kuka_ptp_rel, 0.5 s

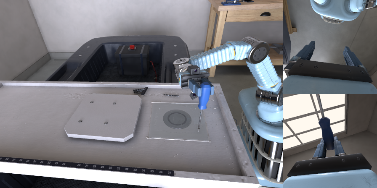R joints 45 12 -26 72 -80 -85 77, 449 -644 967, 96 23 18, -24 97 1, 28. L joints -69 22 -19 59 -6 115 49, 311 -32 962, 0 0 -100, 0 100 0, 94. Torso joints 241. Camera 925 -758 1298, -80 -14 -59, -13 99 -7

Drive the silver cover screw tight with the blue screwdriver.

R: PTP_REL {A1 -5.82, A2 -9.75, A3 1.13, A4 15.42, A5 1.27, A6 19.01, A7 -10.87}
R: GRIP(0.0)
L: PTP_REL {A1 0.07, A2 0.24, A3 0.00, A4 -0.27, A5 0.05, A6 0.09, A7 -0.03}
